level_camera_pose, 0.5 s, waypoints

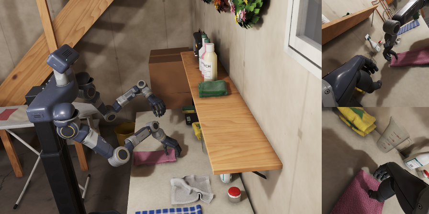R -35 1146 1559, -5 100 0, 100 5 2, 44, tips 15 17 124, 21 76 125, 4 77 125, -12 76 121, -28 78 109. L -109 987 1781, 20 94 -28, -55 35 76, 30, tips 15 -24 124, 21 -69 126, 4 -69 125, -13 -70 122, -28 -72 109. Base. Camera 1170, -4 46 89, 100 9 0
R491786640495600500600505502044t500500500i500500500m500500500r500500500l500500500 L473747695520594472445535576030t500500500i500500500m500500500r500500500l500500500 B500500500

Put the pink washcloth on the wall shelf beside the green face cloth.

R491788640495600500600505502044
